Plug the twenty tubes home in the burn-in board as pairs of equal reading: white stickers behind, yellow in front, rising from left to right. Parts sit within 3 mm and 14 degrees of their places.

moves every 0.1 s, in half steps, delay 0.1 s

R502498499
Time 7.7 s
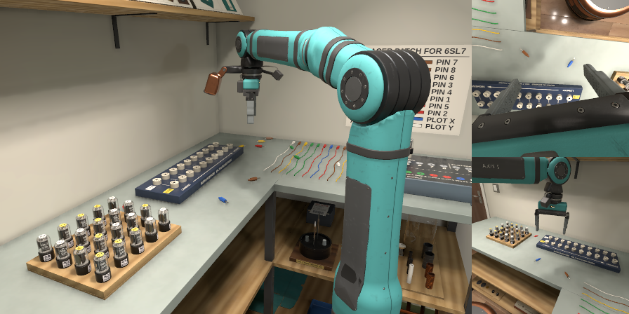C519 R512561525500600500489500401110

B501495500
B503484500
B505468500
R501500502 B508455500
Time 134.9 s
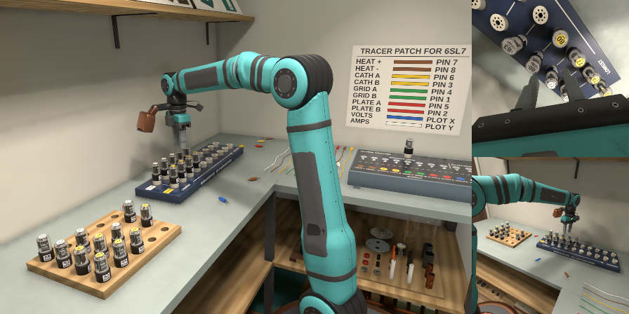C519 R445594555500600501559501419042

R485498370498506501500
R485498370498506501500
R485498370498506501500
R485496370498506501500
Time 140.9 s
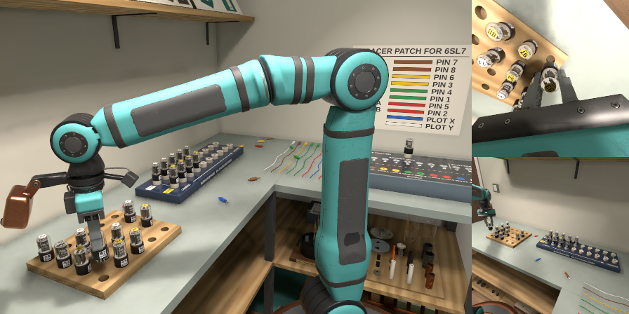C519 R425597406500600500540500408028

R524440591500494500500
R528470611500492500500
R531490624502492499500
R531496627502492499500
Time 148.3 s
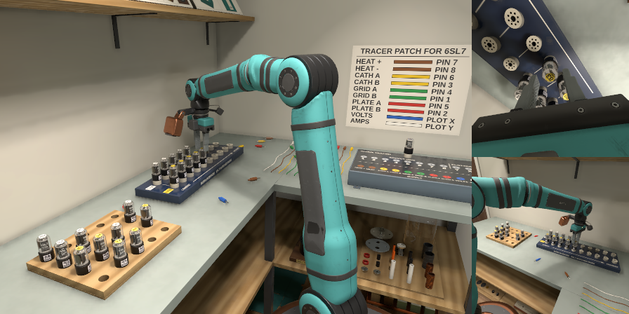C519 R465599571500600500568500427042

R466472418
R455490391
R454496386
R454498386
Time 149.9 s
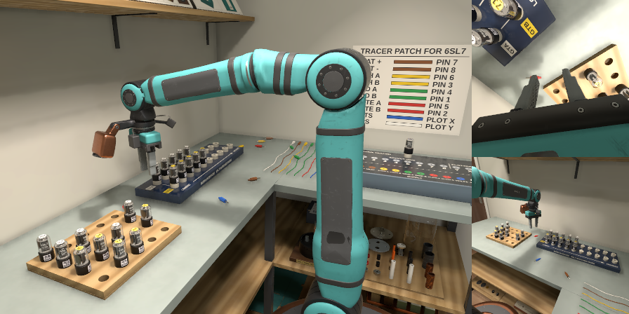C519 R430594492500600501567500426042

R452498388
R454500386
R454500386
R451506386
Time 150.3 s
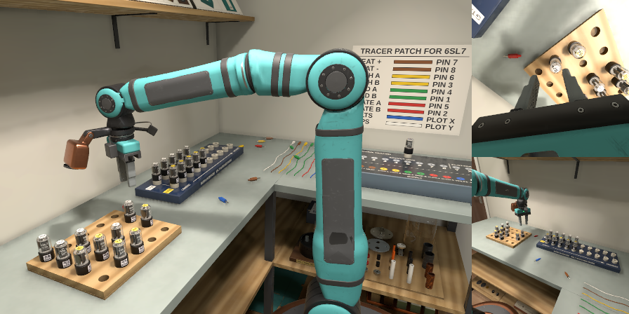C519 R421594470500600501567500426042

R452514388
R451520389
R452522388
R452522388
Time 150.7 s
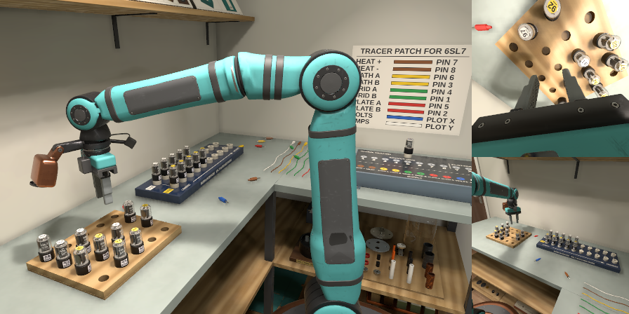C519 R412597449500600501567500426042

R456522395
R470514426
R483508459498502501500
R494500487
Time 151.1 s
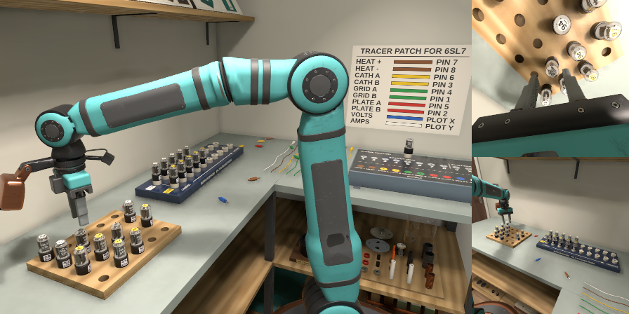C519 R404600432500600501567500426042

hold
hold
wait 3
R503498503
hold
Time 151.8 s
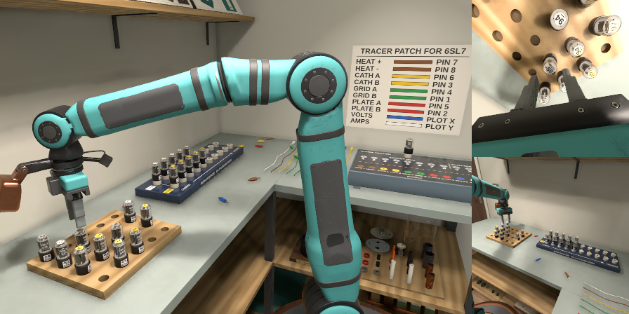C519 R404601431500600500566500425042

hold
hold
R502528499
R502556499
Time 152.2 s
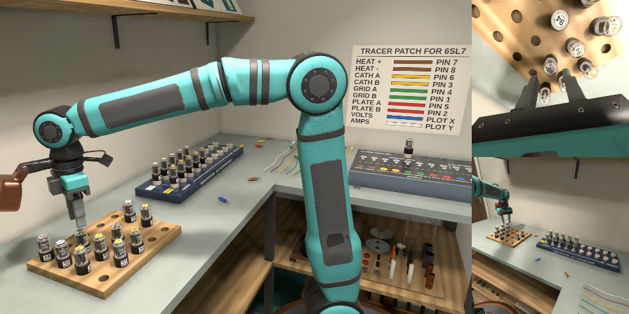C519 R404601431500600500566500425042

R503568500
R503556500
R503536500
R501518502
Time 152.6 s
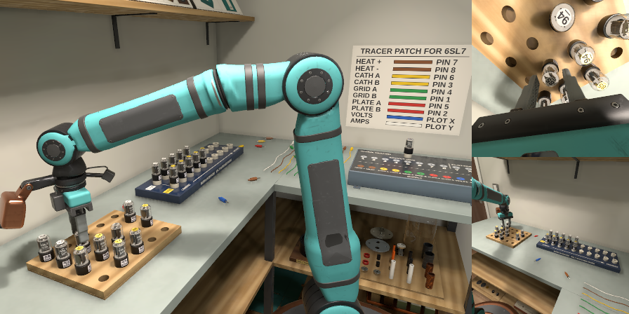C519 R404612431500600500566500425042

R501506502
hold
hold
R502498499500498500460
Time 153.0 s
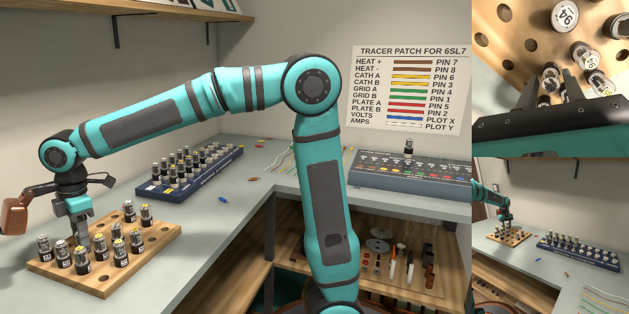C519 R404614431500600500566500425042

R502498499500498500460
R503498500500500500460
hold
R501496502
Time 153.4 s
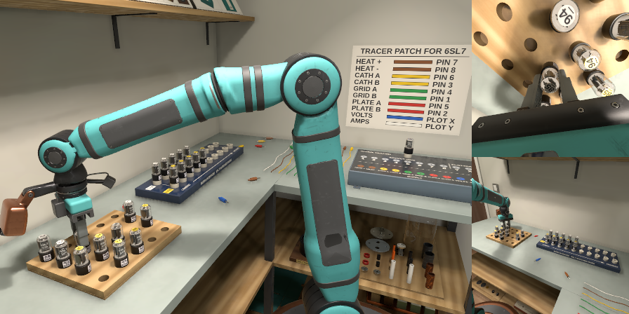C519 R404615431500600500567500426028

hold
hold
hold
R503470500
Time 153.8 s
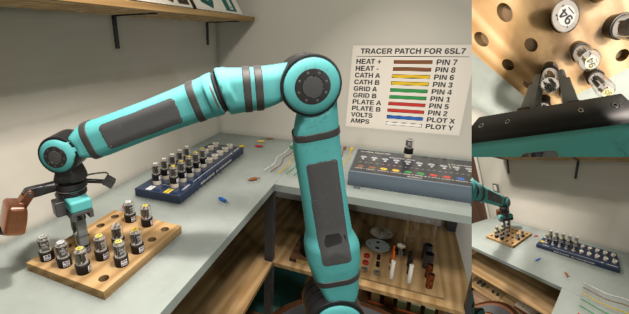C519 R404614431500600500566500425028

R503440500
R503408500
R504394505
R510394526
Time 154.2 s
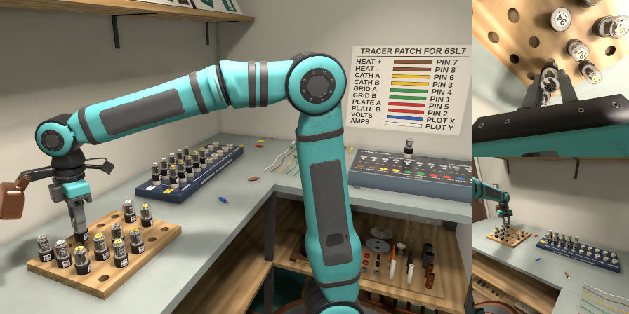C519 R404603431500600500566500425028

R519408555
R528438587500502500500
R534468609
R537488619
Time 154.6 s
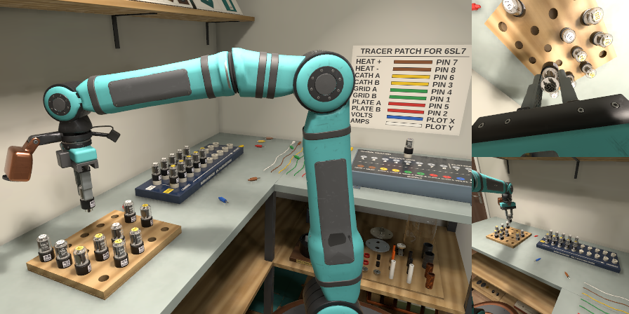C519 R408588443499600499566500425028

R539496620
R541500620502502499500
R540500622
R539500620
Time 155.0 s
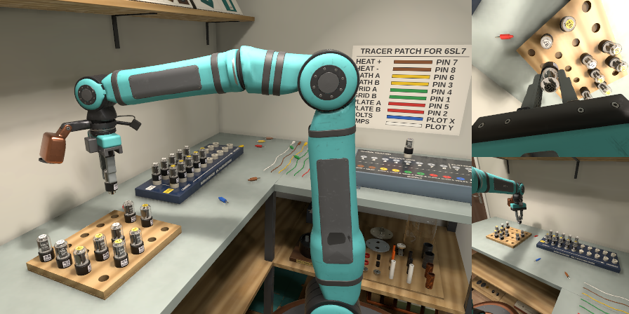C519 R415587465500600499565499424028

R539498620503502500500
R539498620
R539498620
R539500620
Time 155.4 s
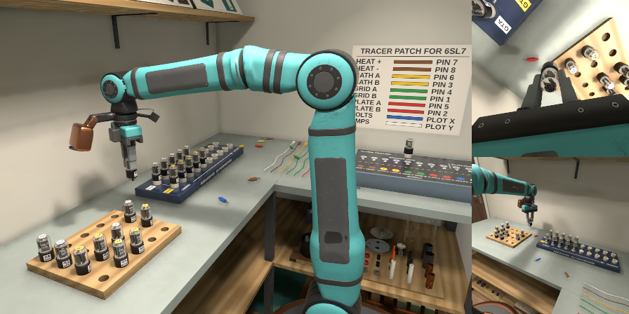C519 R422587489499600499565500424028

R539500620502502499500
R540500619
R539500620
R539498620
